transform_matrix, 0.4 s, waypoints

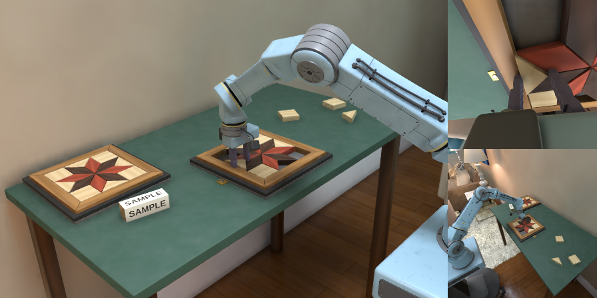R 656 119 39, 0 0 -100, -1 -100 0, 39. Base. Camera -182 957 659, 65 -62 -44, -70 -71 -4
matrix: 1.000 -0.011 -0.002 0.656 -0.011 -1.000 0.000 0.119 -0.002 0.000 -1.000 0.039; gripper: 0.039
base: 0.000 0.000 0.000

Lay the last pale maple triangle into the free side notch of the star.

matrix: 1.000 -0.012 -0.001 0.656 -0.012 -1.000 0.000 0.118 -0.001 0.000 -1.000 0.040; gripper: 0.054
